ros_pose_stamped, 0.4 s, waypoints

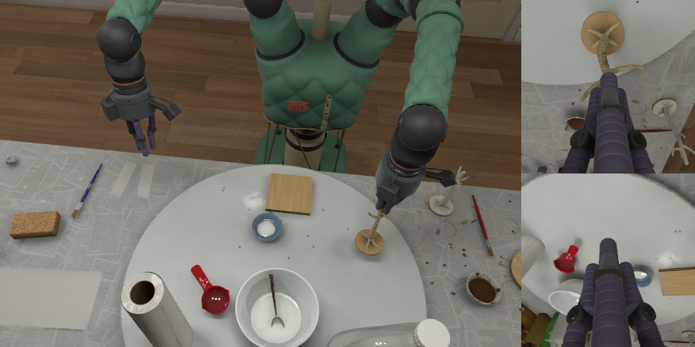R 623 -378 247, 24 6 -97, -94 -24 -25, 19. L 687 153 205, 0 -1 -100, -86 -50 0, 6. Camera 1191 -59 966, -59 -6 -81, -12 99 1
right_pose: {position: {x: 0.6232, y: -0.3780, z: 0.2468}, orientation: {x: -0.784, y: 0.609, z: -0.075, w: 0.099}}
right_gripper: {position: 0.0192}
left_pose: {position: {x: 0.6867, y: 0.1532, z: 0.2050}, orientation: {x: 0.867, y: -0.499, z: 0.002, w: 0.003}}
left_gripper: {position: 0.0061}

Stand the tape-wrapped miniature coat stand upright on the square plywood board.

right_pose: {position: {x: 0.6231, y: -0.3780, z: 0.2468}, orientation: {x: -0.784, y: 0.609, z: -0.076, w: 0.099}}
left_pose: {position: {x: 0.6799, y: 0.1438, z: 0.2054}, orientation: {x: 0.867, y: -0.499, z: 0.002, w: 0.003}}
left_gripper: {position: 0.0039}
